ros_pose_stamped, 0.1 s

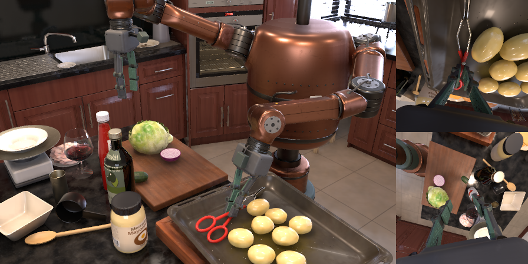R 513 -551 349, 0 0 -100, 98 -19 -1, 60. L 709 -206 80, 30 -31 -90, 73 68 1, 9. Camera 1575 -157 766, -88 -15 -46, -16 99 -1
right_pose: {position: {x: 0.5128, y: -0.5506, z: 0.3488}, orientation: {x: -0.773, y: -0.635, z: 0.000, w: 0.003}}
right_gripper: {position: 0.0605}
left_pose: {position: {x: 0.7093, y: -0.2055, z: 0.0802}, orientation: {x: 0.390, y: 0.894, z: -0.083, w: 0.205}}
left_gripper: {position: 0.0090}

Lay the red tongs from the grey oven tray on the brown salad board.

right_pose: {position: {x: 0.5136, y: -0.5511, z: 0.3482}, orientation: {x: -0.773, y: -0.635, z: 0.001, w: 0.003}}
left_pose: {position: {x: 0.7096, y: -0.2060, z: 0.0887}, orientation: {x: 0.389, y: 0.895, z: -0.087, w: 0.199}}
left_gripper: {position: 0.0000}
